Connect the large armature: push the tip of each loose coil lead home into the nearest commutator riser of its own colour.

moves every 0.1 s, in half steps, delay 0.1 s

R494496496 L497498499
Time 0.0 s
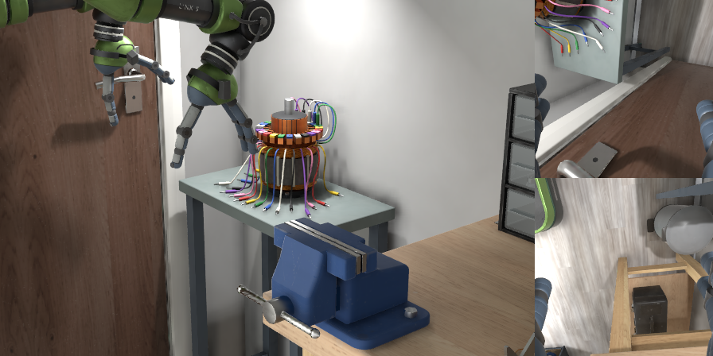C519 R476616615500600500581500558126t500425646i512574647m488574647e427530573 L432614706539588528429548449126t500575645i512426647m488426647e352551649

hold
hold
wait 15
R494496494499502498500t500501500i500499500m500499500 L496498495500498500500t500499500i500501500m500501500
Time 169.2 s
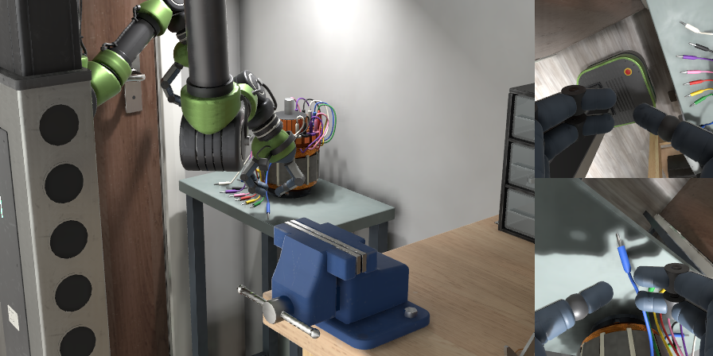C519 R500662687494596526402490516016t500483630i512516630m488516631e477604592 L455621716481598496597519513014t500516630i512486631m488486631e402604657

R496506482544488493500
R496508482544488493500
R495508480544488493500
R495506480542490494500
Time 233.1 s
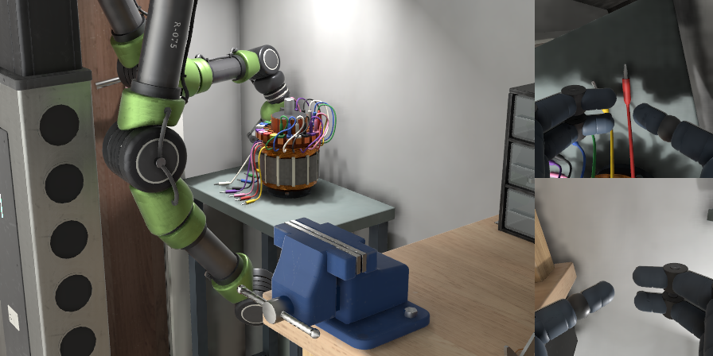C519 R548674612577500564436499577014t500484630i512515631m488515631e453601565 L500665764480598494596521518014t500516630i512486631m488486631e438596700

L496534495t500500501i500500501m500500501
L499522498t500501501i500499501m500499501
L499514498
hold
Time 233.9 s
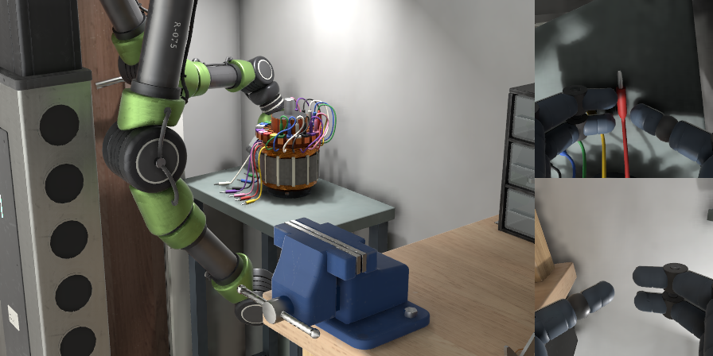C519 R548674612577500564436499577014t500484630i512515631m488515631e453601565 L500672763486598484596517520010t500514629i512486631m488486631e438595702

hold
L495498498t500502502
L492496494
hold
hold
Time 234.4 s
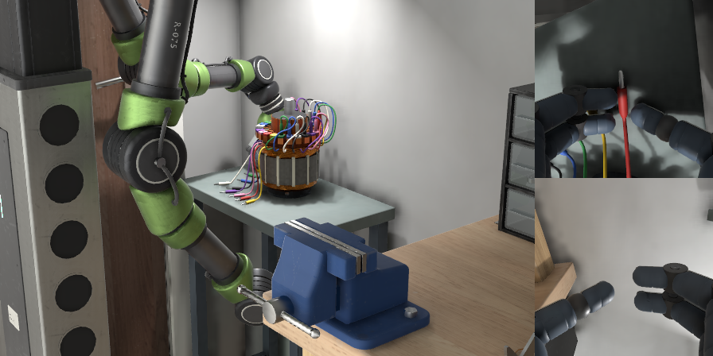C519 R548674612577500564436499577014t500484630i512515631m488515631e453601565 L500672763486598484596517520011t500514629i512486631m488486631e438595702

hold
Lt500496500i500504500m500504500
Lt500494500i500505500m500505500
Li500505500m500505500
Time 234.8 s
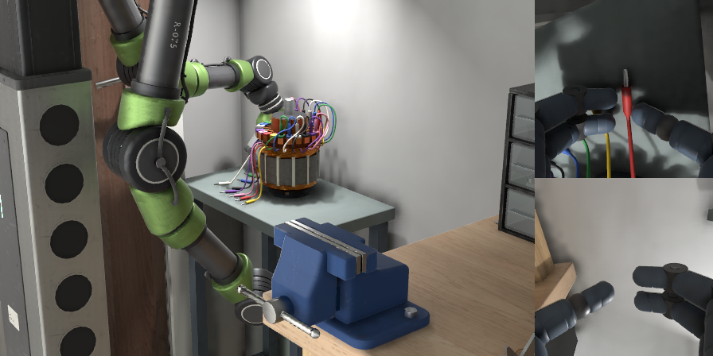C519 R548674612577500564436499577014t500484630i512515631m488515631e453601565 L499672762486598484596517520010t500514630i512487631m488487631e437595702

Lt500494500i500505500m500505500
Lt500499500i500500499m500505500
Lt500500499m500506499
Lm500506499
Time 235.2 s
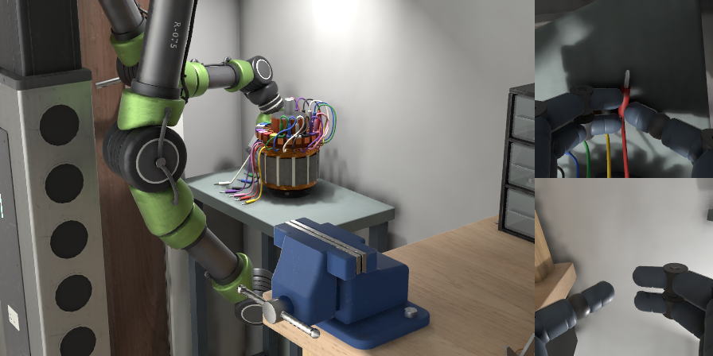C519 R548673612577500564436500577014t500484630i512515631m488515631e453601565 L499672762486598484596517520001t500509631i512491631m488492632e437595702

Lm500506499
Lt500497498i500502499m500502498
Lt500494497i500503499m500502497
hold
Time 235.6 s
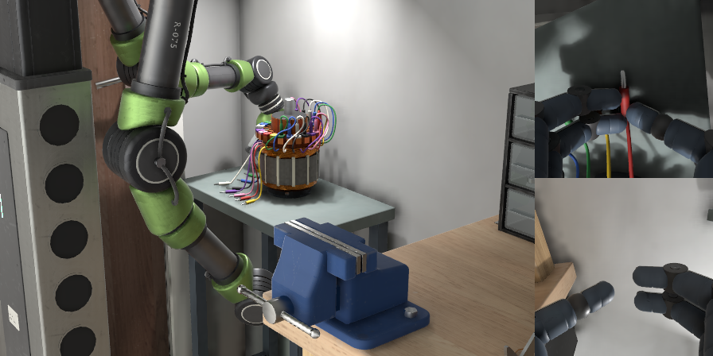C519 R548674612577500564436500577014t500484630i512515631m488515631e453601565 L499672762486598484596517520001t500511630i512490631m488496632e437595702

hold
hold
hold
hold
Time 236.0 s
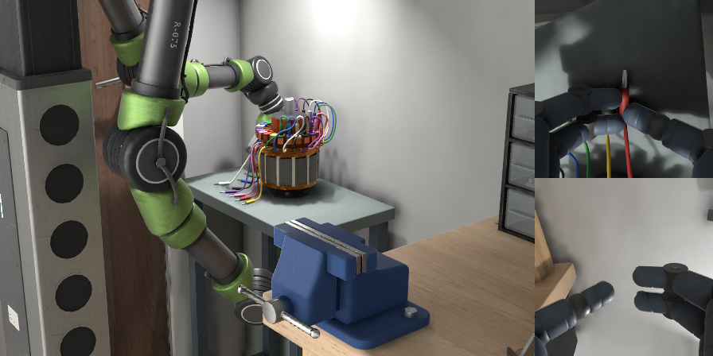C519 R548674612577500564436500577014t500484630i512515631m488515631e453601565 L499672762486598484596517520000t500508629i512490631m488494631e437595702

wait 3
L499496496
L499492496
L499482498
L497476499
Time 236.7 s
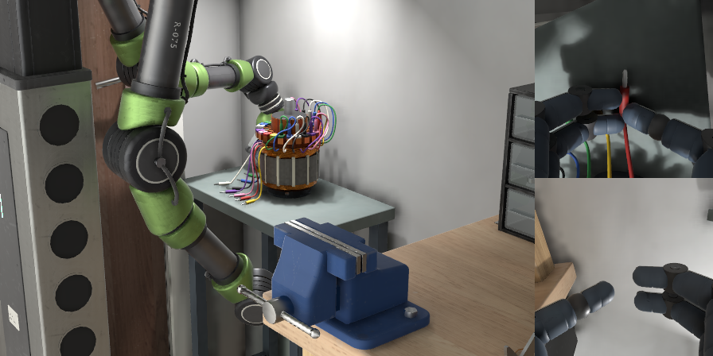C519 R548674612577500564436500577014t500484630i512515631m488515631e453601565 L499672762486598484596517520000t500508629i512490631m488494631e437596701

L497480499
hold
hold
L499498498t500497498i500503498m500505497
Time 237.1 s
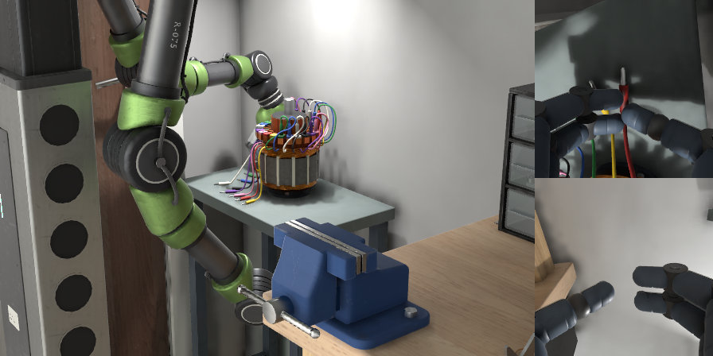C519 R548674612577500564436500577014t500484630i512515631m488515631e453601565 L499669762486598484596517520000t500507629i512491630m488494631e437596701

hold
L501498496t500496497i500504498
L505500483511506507500t500495497m500506496
L512504473519510512500t500496498i500502499m500505497
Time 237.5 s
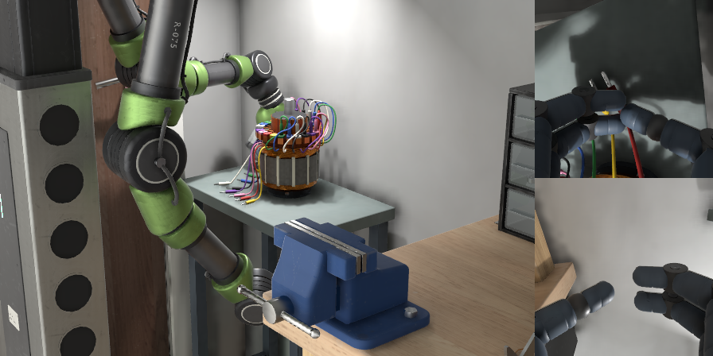C519 R548674612577500564436500577014t500484630i512515631m488515631e453601565 L499669762486598484596517520000t500506627i512493629m488496630e437596701

L510510473519510510500i500502499
L507514485t500495497i500502499m500506497
L501516496t500495497i500503499
L499514498
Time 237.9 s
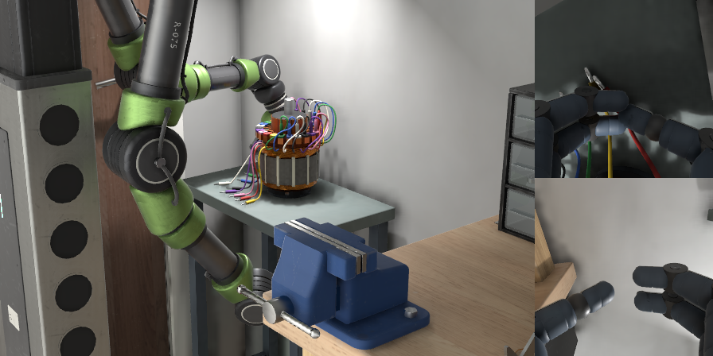C519 R548674612577500564436499577014t500484630i512515631m488515631e453601565 L500670759480598494596521517000t500505627i512495628m488496630e437597696

Lt500499499i500499500m500502498
Lt500506501i500494501m500495499
Lt500511502i500490502m500490500
Lt500512503m500489501
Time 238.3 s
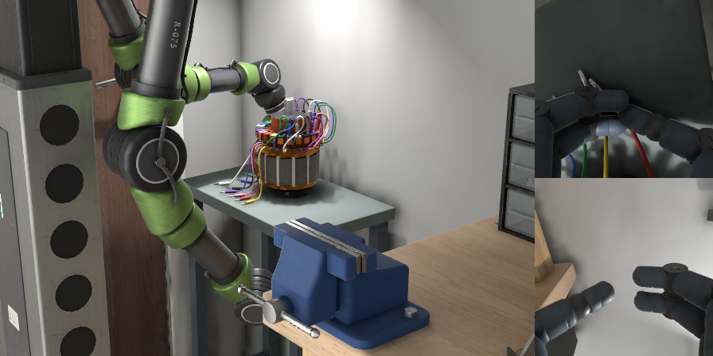C519 R548674612577500564436500577014t500484630i512515631m488515631e453601565 L500672759480598494596521517000t500506627i512494628m488496629e437597697

hold
Lt500503501i500497501
hold
L498498501
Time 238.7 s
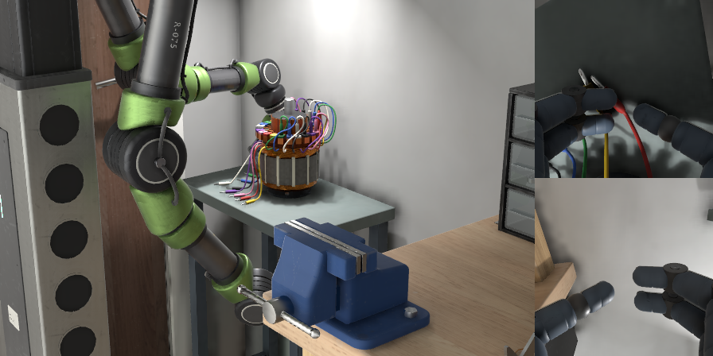C519 R548674612577500564436499577014t500484630i512515631m488515631e453601565 L500672759480598494596521517014t500516629i512486630m488485630e437597697

L498488501
L498476501501498502500
L500462500500486500500
L500458500500476500500
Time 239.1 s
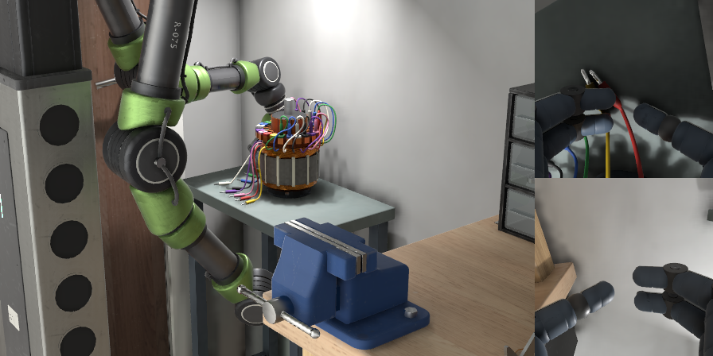C519 R548674612577500564436499577014t500484630i512515631m488515631e453601565 L500671759480598494596521517015t500516630i512485631m488485631e437597696

L500468500500478500500
hold
L500494500
hold
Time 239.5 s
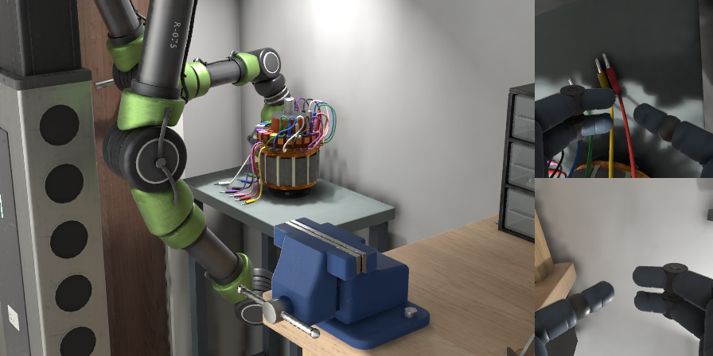C519 R548673612577500564436499577014t500484630i512515631m488515631e453601565 L500665759480598492594521528015t500516630i512485631m488485631e436598696

hold
hold
hold
hold
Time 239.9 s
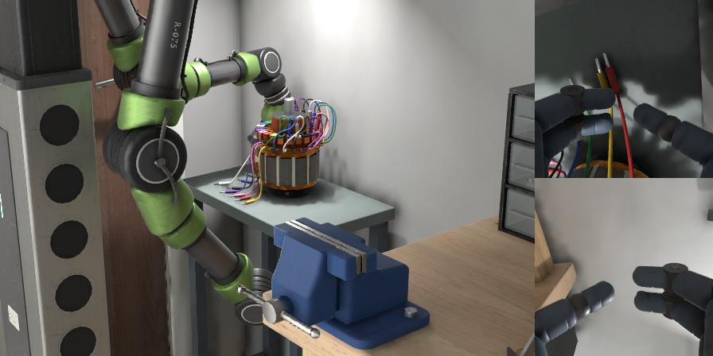C519 R548674612577500564436499577014t500484630i512515631m488515631e453601565 L500665759480598492594521528015t500516630i512485631m488485631e436598696

hold
L496502499497486499500t500498499i500501500m500501500
L491506499493472498500t500492495i500506497m500506497
L487510498491460499500t500497498i500502499m500502499
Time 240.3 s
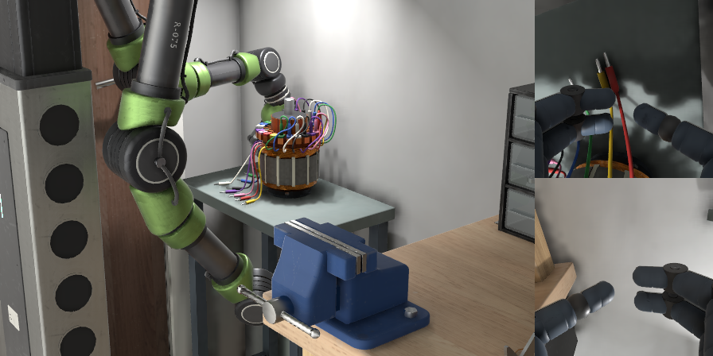C519 R548674612577500564436499577014t500484630i512515631m488515631e453601565 L500665759480598492594521528015t500516630i512485631m488485631e436598696

L487510498491458499500t500492495i500506497m500506497
L487510498491458499500t500500501i500500501m500500501
L487512498491460499500t500496499i500504499m500504499
L491516499493472498500t500505504i500498502m500498502
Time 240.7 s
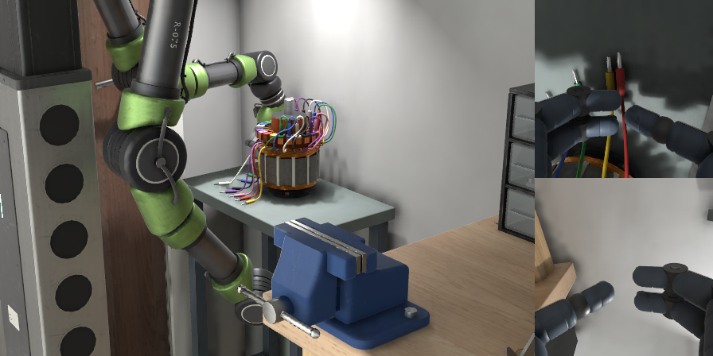C519 R548674612577500564436500577014t500484630i512515631m488515631e453601565 L498667759484597482584523550002t500509625i512490628m488490628e435598696

L493518498
L497516499
L499512498
hold
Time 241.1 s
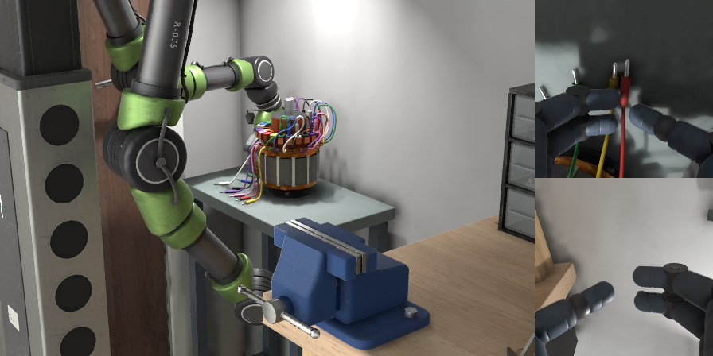C519 R548674612577500564436500577014t500484630i512515631m488515631e453601565 L497670759488596477577524559007t500513629i512489630m488488630e435598696

L499502498
L503500501503502501500
L503502503503506501500
L506502504503508501500
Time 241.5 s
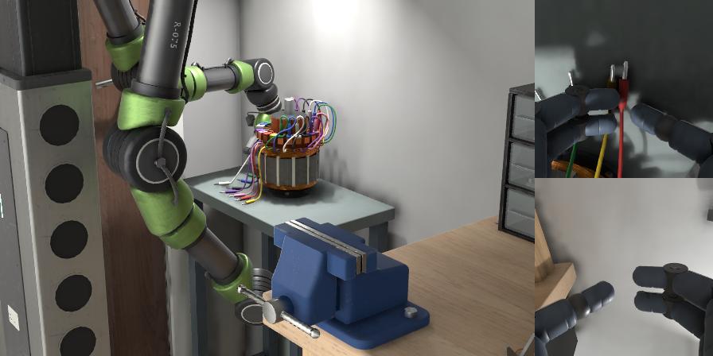C519 R548674612577500564436499577014t500484630i512515631m488515631e453601565 L497671759487597477577524559009t500514629i512488630m488488630e435598697

L506502504503510501500
L506502504503508501500
L503502503503508501500
L503500503504508499500
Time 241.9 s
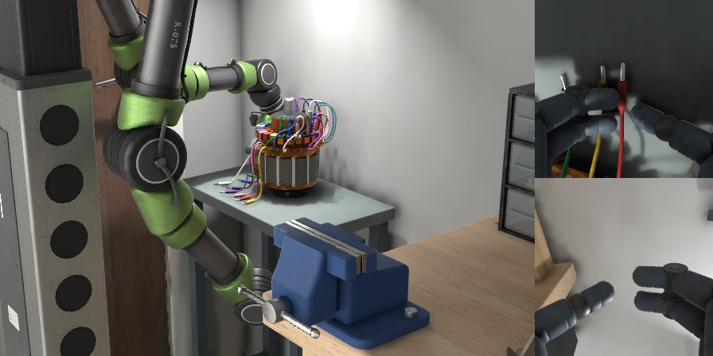C519 R548674612577500564436499577014t500484630i512515631m488515631e453601565 L498672760485597479580524555009t500514629i512488630m488488630e437597698

L503500503504508499500
L503500501504506499500
hold
hold
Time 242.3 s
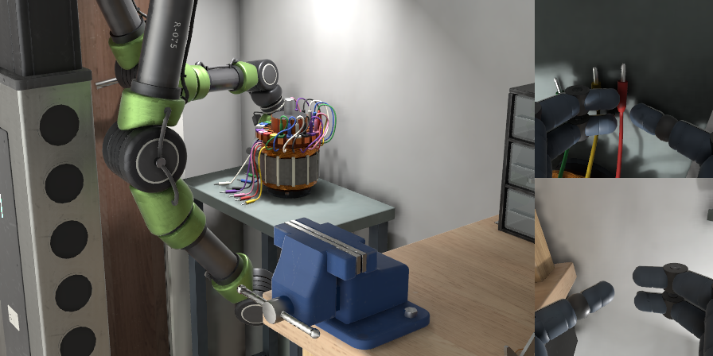C519 R548673612577500564436499577014t500484630i512515631m488515631e453601565 L499672761485597482582522552009t500514629i512488630m488488630e437597698

hold
L496500501501498502500
L494498502501496502500
L493498505503494501500
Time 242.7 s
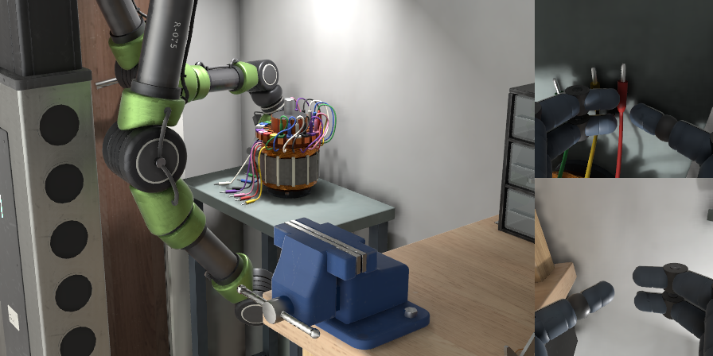C519 R548674612577500564436499577014t500484630i512515631m488515631e453601565 L499672761485597482582522552009t500513629i512488630m488488630e437597698

L493498505503494501500
hold
hold
hold
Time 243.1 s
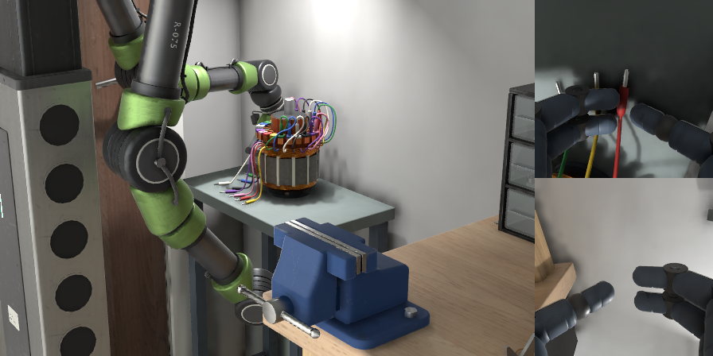C519 R548674612577500564436500577014t500484630i512515631m488515631e453601565 L498672761484597483580523555009t500514629i512488630m488488630e437597698

hold
L499500498
L499502498
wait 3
L499500496
Lt500497501i500504500m500504500
L498498494t500496500i500505500
Lt500496500m500505500
